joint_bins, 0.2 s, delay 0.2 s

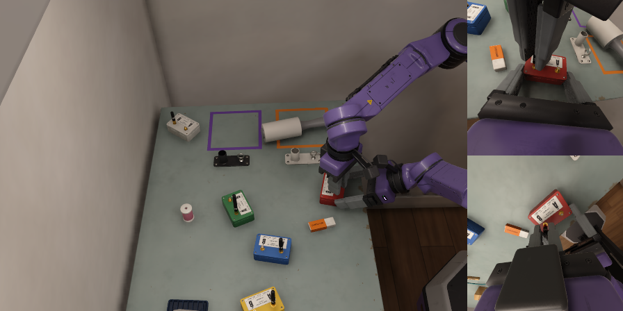R joints 110 6 66 58 88 100 -125, 596 -27 861, -1 1 -100, -64 -77 0, 16. L joints 121 4 49 105 -122 -65 -42, 578 -45 822, 84 -16 -51, -19 -98 0, 79. Torso joints 589. Base. Camera 710 688 1815, 11 -64 -76, -99 -7 -8

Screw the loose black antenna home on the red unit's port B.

128 128 128 128 128 128 128 0 128 128 128 128 128 128 128 188 128 128 128 128
